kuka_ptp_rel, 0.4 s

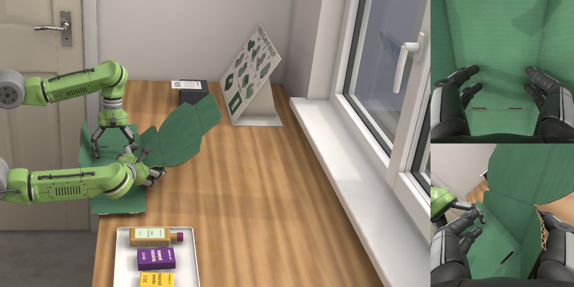R joints -9 19 36 37 92 -79 63, 661 113 62, 27 92 -30, 79 -39 -48, 88, tips 19 -47 147, 18 57 146, -18 48 147, -18 -47 147. L joints 10 0 82 22 58 -131 45, 558 238 23, 2 -18 -98, -100 -9 -1, 80, tips 18 48 147, 18 -48 147, -18 -46 146, -18 51 146. Torso joints 603. Base. Camera 730 -1438 954, 8 88 -47, 100 -5 7

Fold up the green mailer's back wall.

R: PTP_REL {A1 -2.04, A2 -9.59, A3 3.13, A4 11.80, A5 -10.52, A6 2.86, A7 -16.95}
R: GRIP(63.1)
R: SET_index({index_x 0.0, index_y -6.2, index_z -0.5})
R: SET_middle({middle_x 0.0, middle_y 1.1, middle_z 0.1})
L: PTP_REL {A1 -0.01, A2 0.19, A3 -0.19, A4 -0.07, A5 -0.05, A6 0.06, A7 -0.03}
L: GRIP(80.2)
L: SET_middle({middle_x 0.0, middle_y -2.1, middle_z -0.1})
L: SET_ring({ring_x 0.0, ring_y -2.3, ring_z 0.5})
